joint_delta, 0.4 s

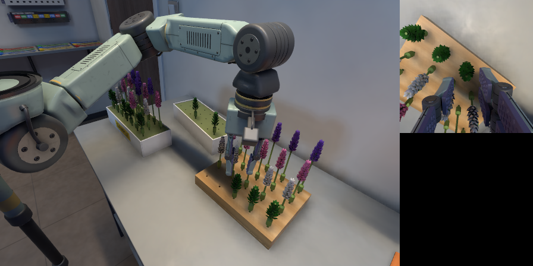R joints -26 111 78 112 66 93 50, 576 -245 152, 0 0 -100, -65 76 0, 32. Torso joints 613. Base. Camera 297 -447 461, 51 64 -56, 79 -61 2

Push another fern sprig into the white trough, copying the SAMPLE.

R501476536525536469490500
